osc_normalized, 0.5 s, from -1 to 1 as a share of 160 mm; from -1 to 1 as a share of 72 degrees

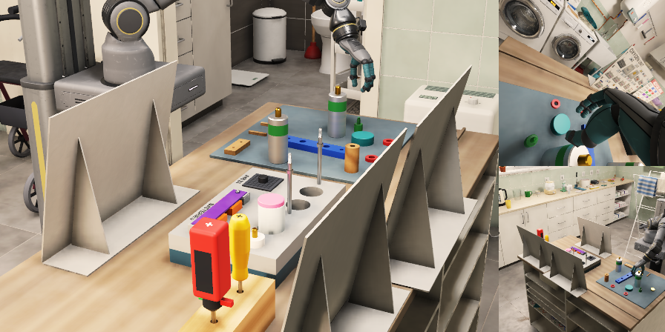R 604 200 142, 0 0 -100, 79 -61 0, 34, tips 13 16 104, 20 62 105, 5 63 105. Base. Camera 1162 -1523 689, -41 82 -39, 90 44 -1

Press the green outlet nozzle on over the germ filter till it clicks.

[-0.043, 0.121, -0.344, -0.004, 0.000, 0.058, 0.15, 0.000, 0.000, 0.000, 0.000, 0.000, 0.000, 0.000, 0.000, 0.000, 0.000, 0.000, 0.000]
